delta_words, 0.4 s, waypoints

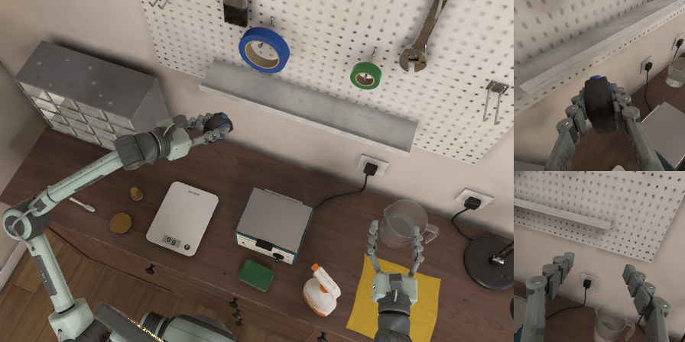R 308 1002 318, 15 9 98, 99 1 -16, 78. L -101 993 589, 72 44 54, 61 -1 -79, 31. Camera 1442, 0 91 42, 100 0 0

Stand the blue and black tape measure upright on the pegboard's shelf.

R right 0 L left 18 up 79 away 24 ccw 17 close 15
